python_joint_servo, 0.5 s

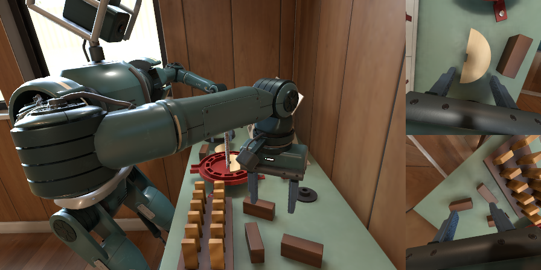R joints 100 42 -99 93 -82 87 -25, 497 -203 168, 0 1 -100, -97 26 0, 62. L joints 106 96 -123 130 -95 71 -47, 291 348 58, 3 -18 -98, -99 -17 0, 69. Torso joints 330. Base. Camera 487 -607 480, -26 89 -38, 97 24 -10
right.servo_j([1.753, 0.737, -1.725, 1.626, -1.434, 1.525, -0.430])
right.gripper.move(0.062)
left.servo_j([1.851, 1.684, -2.151, 2.274, -1.661, 1.237, -0.814])
left.gripper.move(0.069)
torso.move(0.330)
base.move(0.000, 0.000, 0.000)

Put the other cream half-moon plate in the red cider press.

right.servo_j([1.752, 0.735, -1.725, 1.626, -1.433, 1.525, -0.428])
left.servo_j([1.807, 1.655, -2.187, 2.271, -1.708, 1.166, -0.784])
